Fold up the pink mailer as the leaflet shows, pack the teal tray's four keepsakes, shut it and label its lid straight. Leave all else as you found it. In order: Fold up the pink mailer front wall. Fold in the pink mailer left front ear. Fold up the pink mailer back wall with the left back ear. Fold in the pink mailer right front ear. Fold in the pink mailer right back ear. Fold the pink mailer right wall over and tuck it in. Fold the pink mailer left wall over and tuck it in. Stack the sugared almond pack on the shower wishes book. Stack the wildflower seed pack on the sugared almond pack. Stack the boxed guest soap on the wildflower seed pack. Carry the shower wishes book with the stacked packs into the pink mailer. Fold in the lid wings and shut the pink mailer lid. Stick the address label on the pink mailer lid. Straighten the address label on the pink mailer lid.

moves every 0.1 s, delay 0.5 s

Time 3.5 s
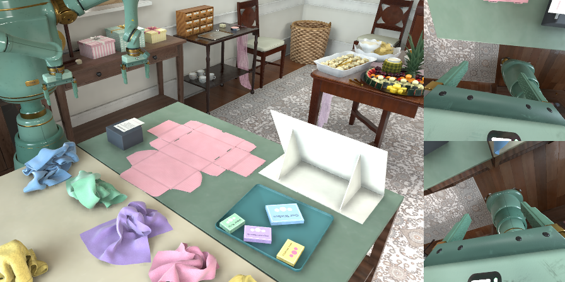C531 R334671618500600501424500436110e287585572 L409665668500600501423501436110e393564721

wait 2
R499499502501502500500
R498499504503505501500e499499499
R498498507506508501500e498498498 L499499500
R499497509508511501500e498497498
R498495512509514502500e497497497
R498494515511517503500e497497497
R500491518514521503500e496497496
R502489519516525504500e494494495
R504485520518528506500e493495494
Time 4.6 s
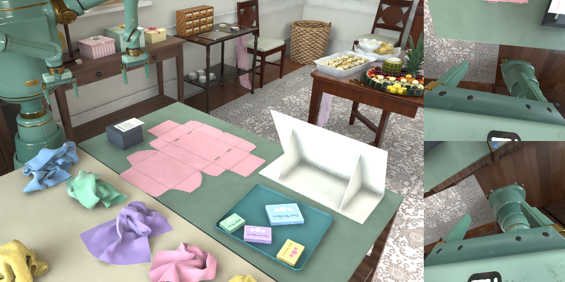C531 R334670620499600505419502441110e287585571 L409665668500600501423501436110e393564721

R508481520519531507500e493495494
R512478520521535508500e491495492
R516474518523538510500e492495493
R521470515525540512500e491494493
R527466510526544513500e490492493
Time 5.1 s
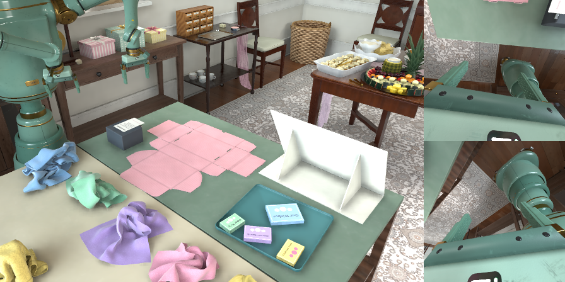C531 R334666629500595531402506480110e285583570 L409665668500600501423501436110e393564721

R532463503528546515500e489493492
R536462495530548516500e489494492
R539462484532549518500e487494491
R541463474533550518500e489493493
R540466464535551519500e489494493
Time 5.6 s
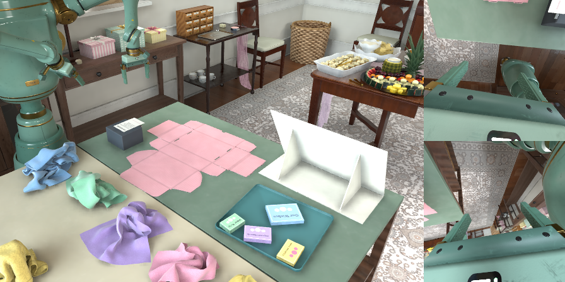C531 R343652639516577562413482545110e281579566 L409665668500600501423501436110e393564721

R537470455537551519500
R532475446537551518500
R525481438538552518500
R517487433538551516500
R508492429538551515500
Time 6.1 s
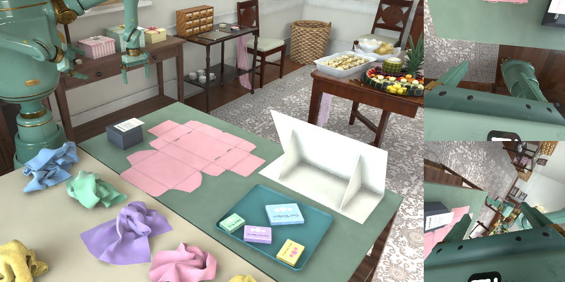C531 R363633631556551565488427567110e275575563 L409665668500600501423501436110e393564721

R498498428538551514500
R488503432536550512500
R479508437533549511500
R471512444531547511500
R465513452529545510500
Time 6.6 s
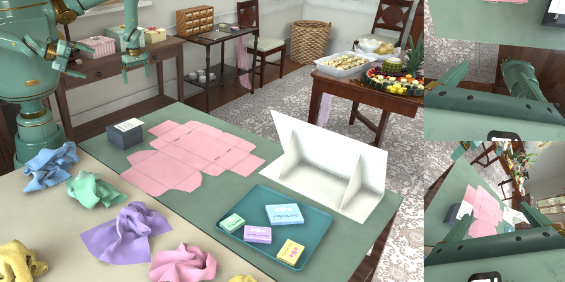C531 R377622600587542526547413483110e268570560 L409665668500600501423501436110e393564721

R462514460527543510500
R459514469524540509500
R458513476521537509500
R459511482518534509500e491494499
R462510488516531508500e492498498
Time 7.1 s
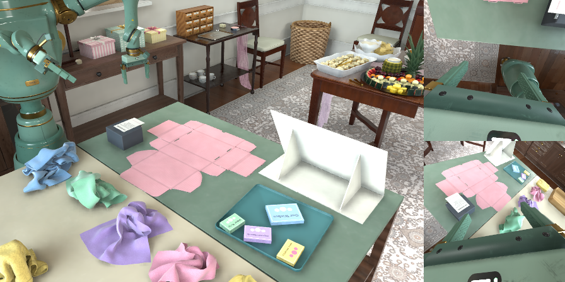C531 R367626566578560481509459409110e260568556 L409665668500600501423501436110e393564721

R464508493514527508500e494497499
R468505496512523507500e494497499
R472504499510520507500e495496500
R477503500508517506500e496497500
R481502501506513505500e497500499
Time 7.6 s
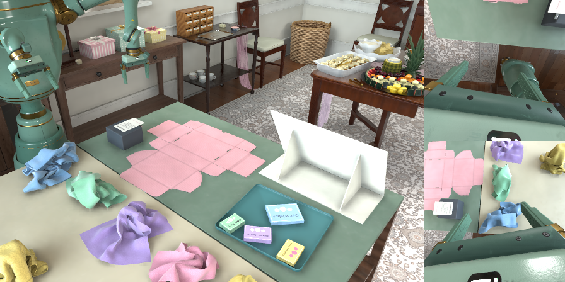C531 R346633552546582466447494415110e254565555 L409665668500600501423501436110e393564721

R486501501504509504500
R491501501503506503500
R496500500
hold
hold
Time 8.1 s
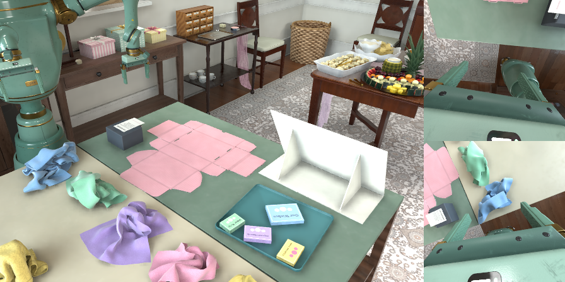C531 R332636550525592469421501439110e250563554 L409665668500600501423501436110e393564721

L500499501
L501499502
L502498504499499500500
L503497507499498500500
R499499501 L504496509499497500500
L504496511498496501500
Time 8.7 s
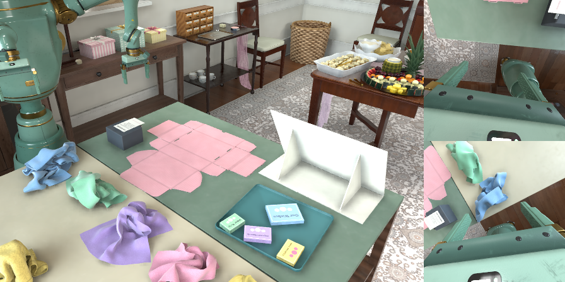C531 R328636551518594471415500447110e249563554 L409665668500600501423501436110e393564721

L504496513498496501500
L503497513498496502500
L501498513497496503500e494512522
L498500512496496504500e493517526
L495502509494497504500e492520526
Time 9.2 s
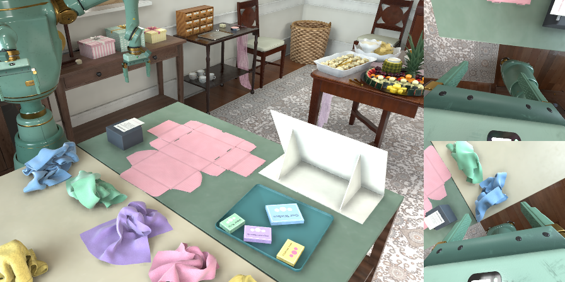C531 R328636551518594471415500447110e249563554 L410664670500600499425500434110e392564725

L492504504494498505500e493524523
L488506498493500507500e494529520
L484508492492502508500e496531514
Re500500500 L480508485491504508500e497535510
L477507477491506508500e499539505
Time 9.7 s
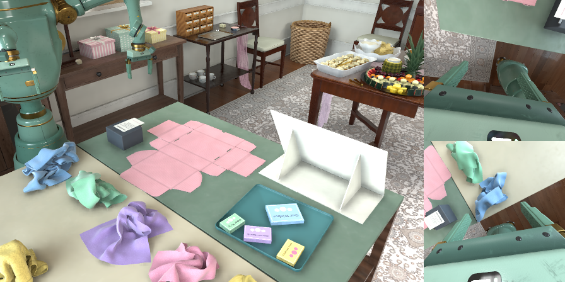C531 R328636551518594471415500447110e249563554 L411663677496600493430492429110e389570737

L473506469490509508500e501541498
L470504463489512508500e504539490
L468499457489515507500e507537481
L466494453489518506500e510533473
L463490451489521505500e511529467
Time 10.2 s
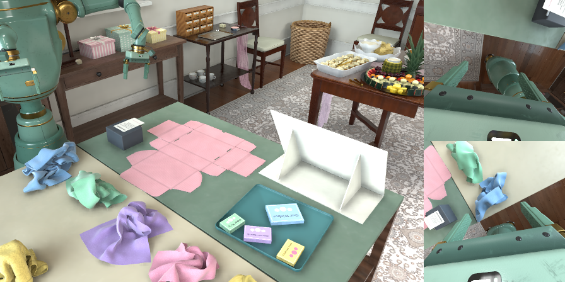C531 R328636551518594471415500447110e249563554 L404666675483596479432473432110e386585747

L462485451490523503500e513522461
L462481453491524500500e513516456
L462479456491525497500e513508453
L463477460492526495500e513498450
L465476466494526493500e511492450
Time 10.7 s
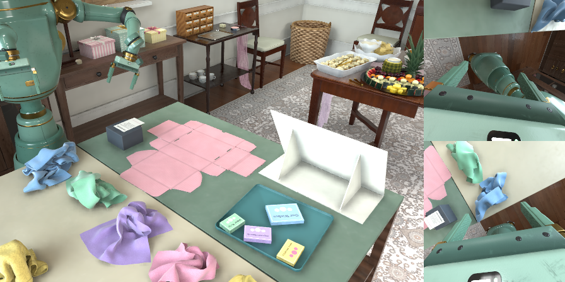C531 R328636551518594471415500447110e249563554 L388667654463587468423452458110e389606740

L468476472495526491500e508487450
L472478477496525490500e506480452
L476479481497524488500e504474455
L481481485499522487500e501471458
L485483489499520486500e498469463
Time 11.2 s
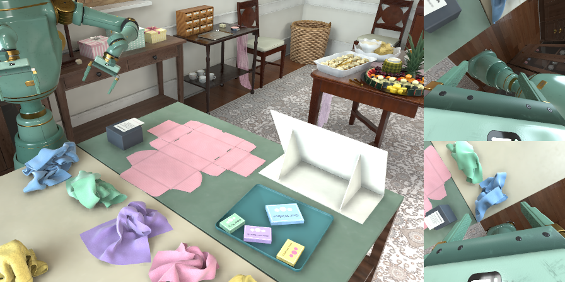C531 R328636551518594471415500447110e249563554 L368658629451583475413450504110e396613715

L489484492500519486500e496468467
L493486494501516486500e495469473
L496487495501514487500e493471475
L498489496501512488500e493472481
L499490497501510489500e492475483
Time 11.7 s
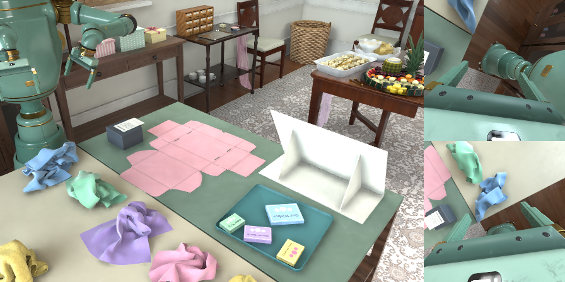C531 R328636551518594471415500447110e249563554 L354647617461592491417469547110e399601690

L500491498501508490500e493480487
L501493499501506492500e494485490
L501495500501504494500e495487493
L501497500500503497500e497491497
L500498500500501499500
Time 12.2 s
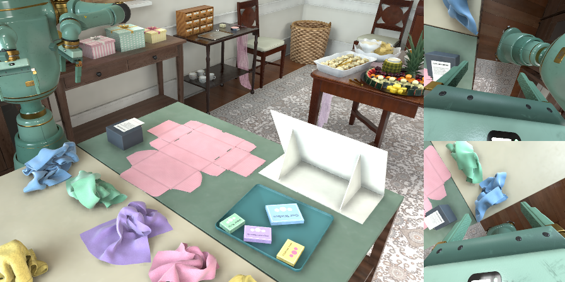C531 R328636551518594471415500447110e249563554 L350640613484599501429488569110e396585675

hold
hold
hold
L500500501 B500501500
B500505500
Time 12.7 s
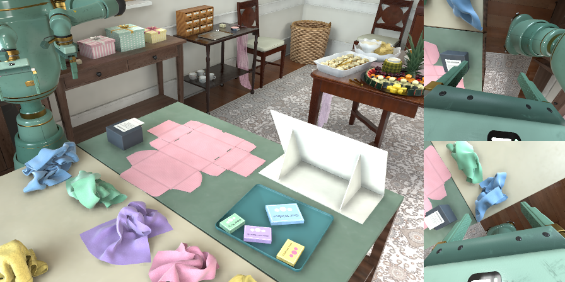C531 R328636551518594471415500447110e249563554 L351636612497600503436495577110e393577671

B500510500
B500514500
B499518500
B499523500
B499527500
B499531500
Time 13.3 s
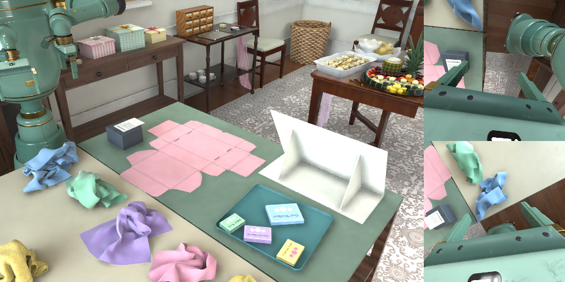C531 R328636551518594471415500447110e250563554 L351636613497600504436495576110e393577671

B499535501
B499539501
B499542500
B499545500
B498550502
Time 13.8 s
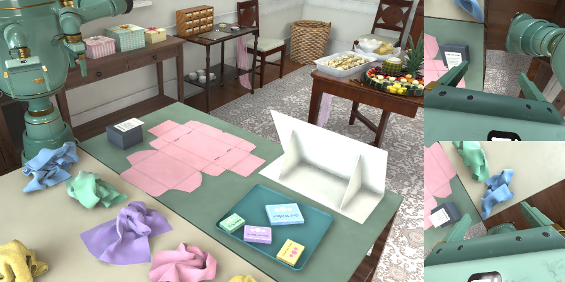C531 R336636558518594471415500447110e258563562 L359636620497600504436495576110e401577678

B498553501
B498555501
L509504500 B498557502
B499557500
B498558499
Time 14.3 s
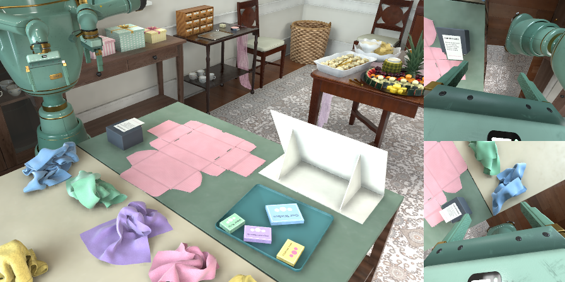C531 R348635571519594471415501447110e275563576 L372635633498600504436496577110e418577693

B500561497
B499562500
B498563500
B498565497
B498564499
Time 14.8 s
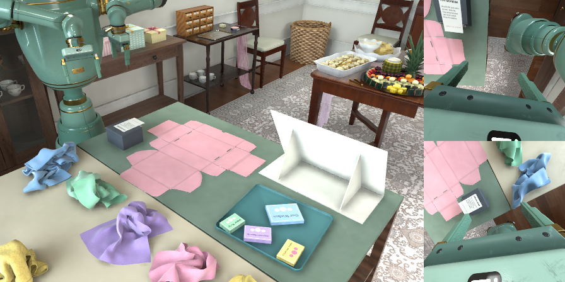C531 R375636592518594471416500446110e302563597 L398635654497600504435495576110e441578717

B499562501
B499561502
B498561502
R491505491501501499500 B499570488
R498508486 B499566491
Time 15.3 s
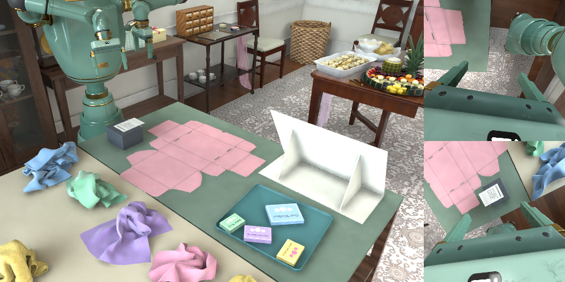C531 R396635613519594471416500446110e324561620 L419635675498600503435496576110e466577740

B499557500
B498552503
B498549503
B498544502
B499541501
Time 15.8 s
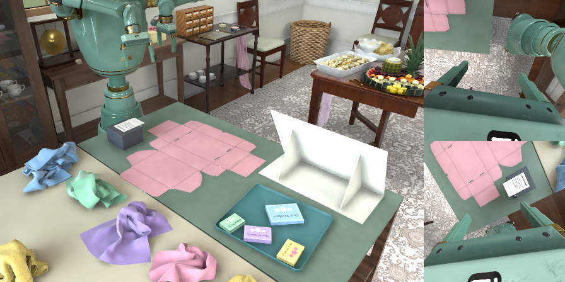C531 R423635638518594471416500447110e347563639 L446635700497600503435496576110e489577757

B499539501
B499536501
B499533501
B499529501
B499525500
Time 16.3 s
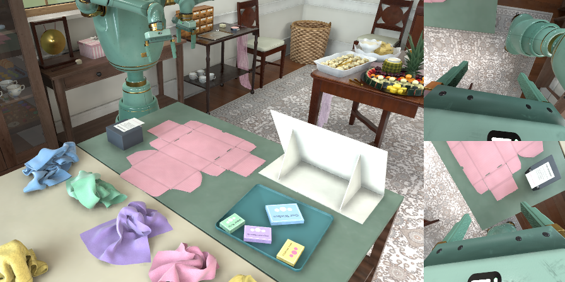C531 R446636656518594471415500447110e368563659 L469636718497600503435496576110e510577776

B499521500
B500517500
B500512500
B500507500
B500504500
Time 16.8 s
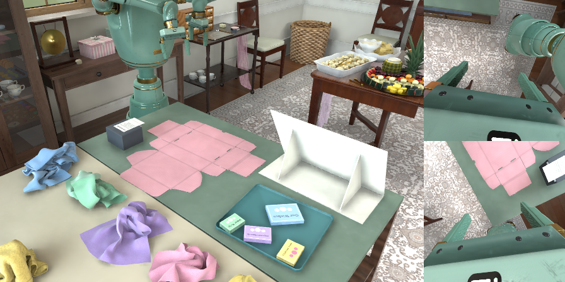C531 R461636669518594471415500447110e383563671 L483636731497600503435496576110e524577789

B501503498
B503506493
B505510488
B507515484
B509520479
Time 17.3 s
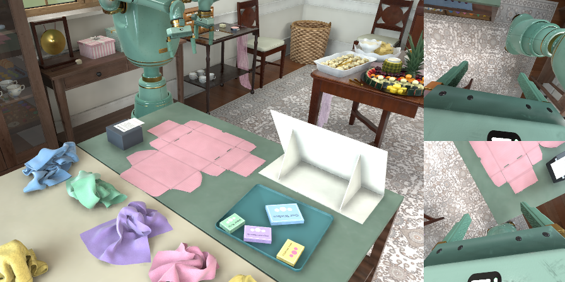C531 R467636674518594471415500447110e389563677 L490636736497600503435495576110e530577794

B512524474
B514527469
B516532465
B518536461
B520539457
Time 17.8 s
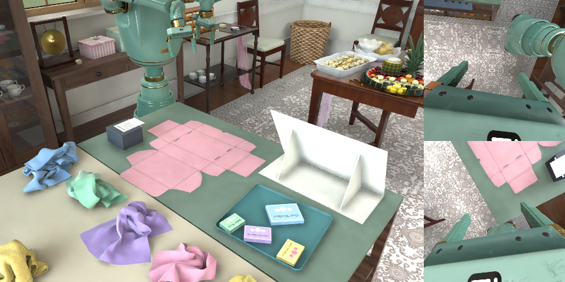C531 R467636673517594471414500449110e389563679 L492636735497600504438495578110e535577792

B522543453
B523545450
B525548447
B526550445
B527552443
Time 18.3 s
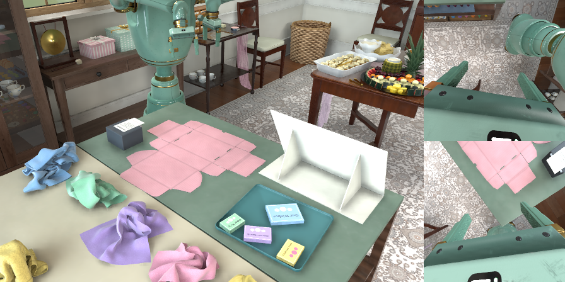C531 R469636671514594469408500460110e393563685 L501636729498600504447495585110e551577780

B529554440
B530556438
B530557438
B530557437
B530557436
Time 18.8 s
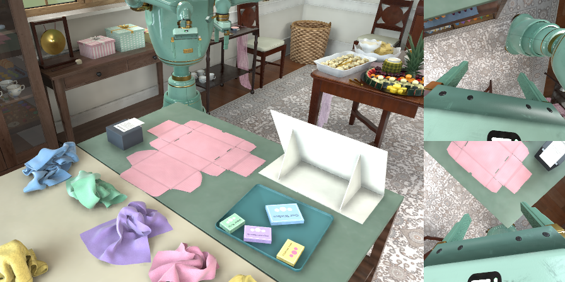C531 R472636666507594467402500478110e399563694 L514636717498600504464495593110e573577758

B531558436
B531557437
B530556438
B529555438
B528554440
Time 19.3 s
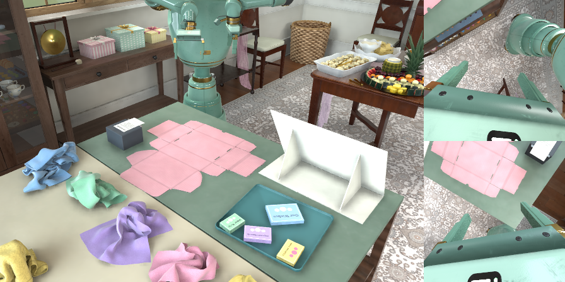C531 R474636660500594466400500499110e410563704 L526636701499600505484495599110e593577726

R499501501 B528553441
B527551444
B526549447
B524546450
B522543453
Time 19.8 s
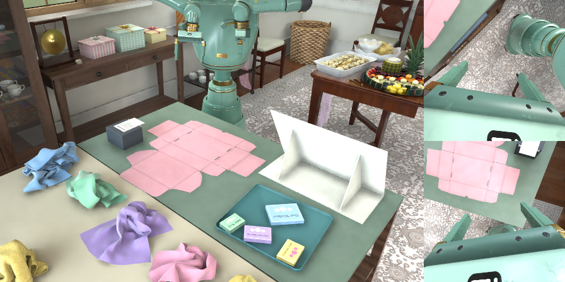C531 R474636652491594467403500525110e422563711 L535636679500600505511495599110e605577689

B520540456
B518536460
B516533464
B515529468
B513525473
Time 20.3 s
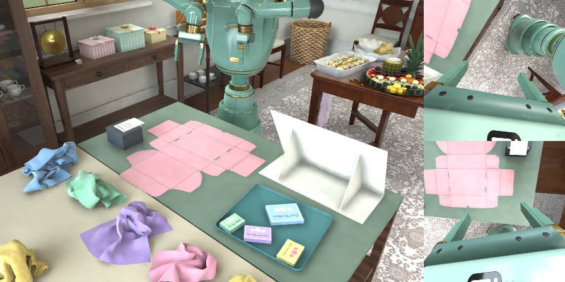C531 R473636647485594469409500542110e434563714 L538636661501600504529495596110e609577655

B510521477
B507516482
B506512487
B504508492
hold
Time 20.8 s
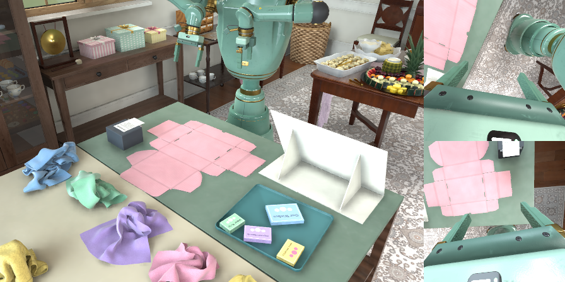C531 R471636643480594472418500557110e443563715 L537636646502600504544495590110e607577631

hold
hold
hold
hold
hold
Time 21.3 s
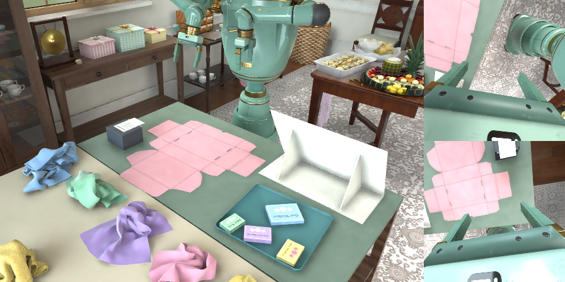C531 R470636641479594473421500562110e447563715 L536636641502600504550495587110e605577621

R500504501e499503500 L500504501e500500500
R500510501e497510500 L500510501e499504499
R500517500e497516499 L500517500e499509498
R500522499e496521498 L500522499e499514496
R500526499e495525497 L500525499e499519495
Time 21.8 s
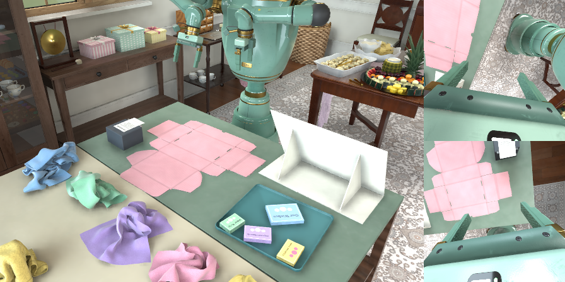C531 R470636641479594473421500562110e447563715 L536636640502600504550495587110e605577621

R500529500500500500500e494527496 L500529500e498522495
R500527501e495523497 L500527501501500500500e498519495
R500523501e496520497 L500523501e498517495
R500524500e495521497 L501523500e498518495
R500524500e495521497 L500523500e498518494
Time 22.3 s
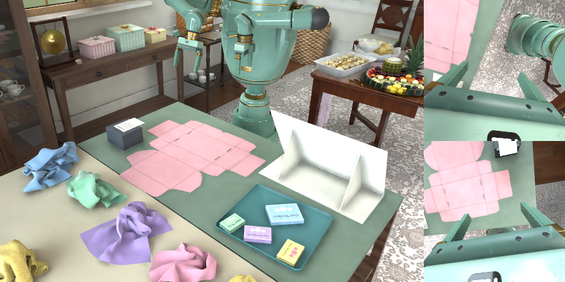C531 R470643641479594473421500562110e445571714 L536643640502600504550495587110e605582620

R500522500e495520497 L500523500e497518494
R500523501e495521496 L501523501e498519494
R500524501e495522496 L501524501e498519494
R500524500e495521496 L500524500e497519494
R501523500e495520496 L500523500e497518494
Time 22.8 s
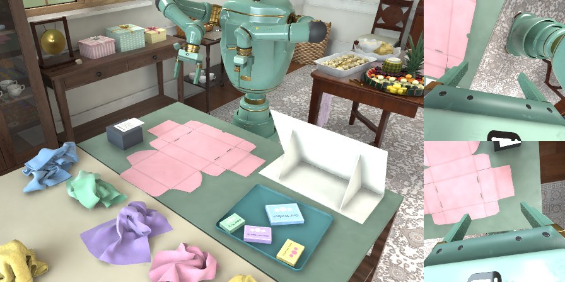C531 R470656641479594473421500562110e442584712 L536656640502600505550495587110e604594617

R501522500e495520496 L500522501e497517494
R501521501e495519496 L501522501e497516494
R500520501e495518497 L501520501e497515494
R500516501e495516498 L501516501e497513494
R501510501e496510499 L500510501499500500500
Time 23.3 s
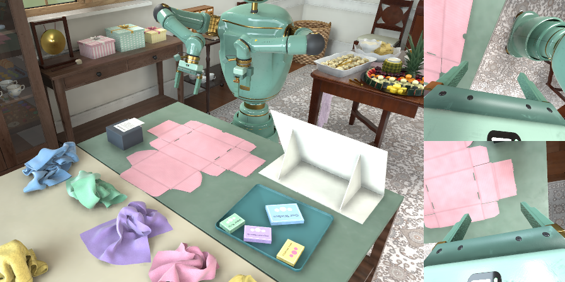C531 R470669641479594473421500562110e439597710 L536669640502600505550495587110e603606614

hold
hold
L501502501
hold
hold
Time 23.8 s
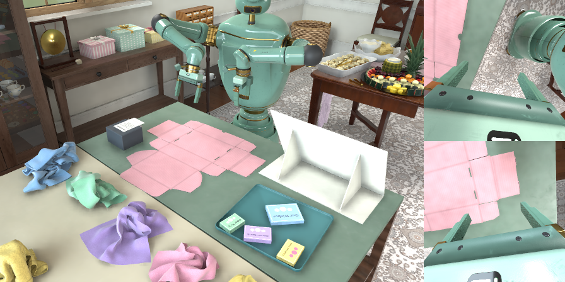C531 R470679641479594473421500562110e436608708 L536678640502600505550495587110e601615610

R504512477 L489506511500500500460
R508522453499500501500 L478510522500501500460
R509528442 L472512525500501500460
R509527443498501501500 L472511525500501500460
R510526444 L473511526500501500460
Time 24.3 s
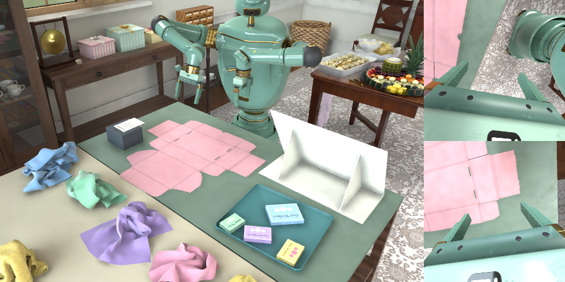C531 R470680641479594473421500562110e436609708 L536680640502600504550495587110e601616610

R511526443 L473512527500501501466
R510527442498500501500 L473512525
R510527444497500501500 L474510524
R508528458 L484507516
R505528473
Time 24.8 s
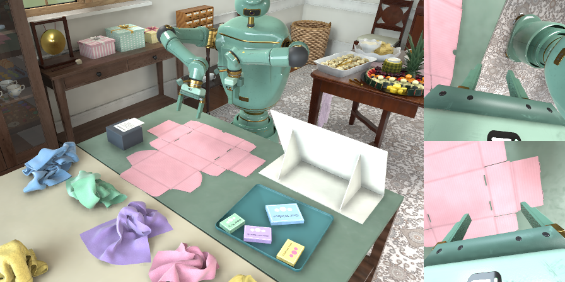C531 R474690619478594474422499562110e446618691 L526684650503600504551495586041e585617612

R502523486
R501516495 L500501500500501500500
R500509499
R500509500
R500510500
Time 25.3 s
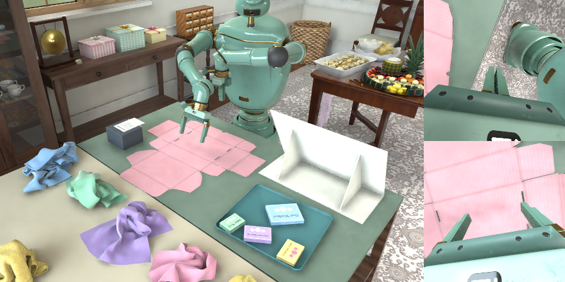C531 R478703592477593473422499563110e470637673 L513688662503600503552496585004e568619618

hold
hold
hold
hold
L499502498
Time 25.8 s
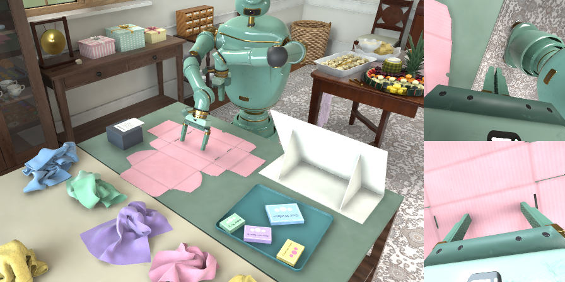C531 R479710587476593471422500563110e476643672 L513689662503600503552496585004e568619618

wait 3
R500508504
R501507509502499499500
R503507518503497498500
R504507526504496497500e474489509
R505507531506496496500
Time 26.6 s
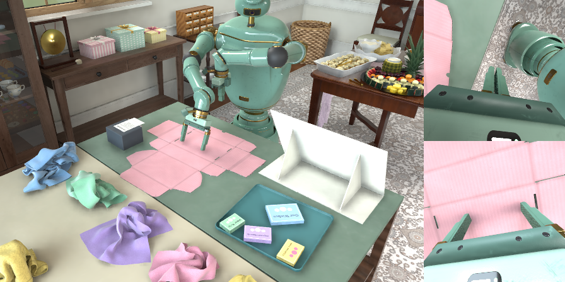C531 R479710587476593471422500563110e476643672 L513689662503600503552496585004e568619618

R505508533506496496500
R506508534506495496500
R506508534507496496500
R505508531506496496500
R504508528505496497500
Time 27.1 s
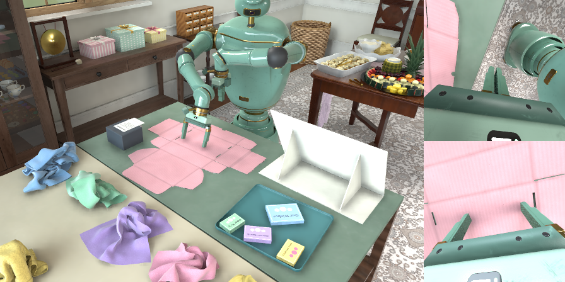C531 R481710595480594472420500560110e468639674 L513689662503600503552496585004e568619618

R503507521504498498500
R502508514504499498500 L500501500
R501507508
R501507505
hold
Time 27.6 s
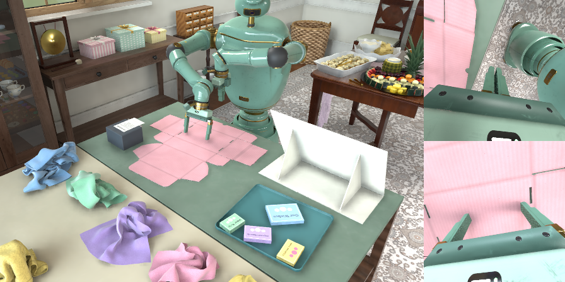C531 R483710610487597479415500553110e456635681 L513689662503600504552496585004e568619618

hold
R501499498501501500500
R501493491501503500500
R500492477500506500500
R500497469500508500500
R501506476500506500500
